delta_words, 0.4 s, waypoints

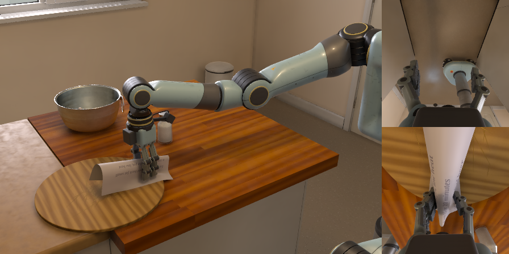R -126 628 993, 1 100 1, -68 0 74, 35. L 266 709 497, 8 99 6, -55 0 83, 104. Camera 1565, 0 45 90, 100 0 0

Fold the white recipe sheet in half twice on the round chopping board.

R up 14 tipnear 1 close 20 L right 0 tipaway 0
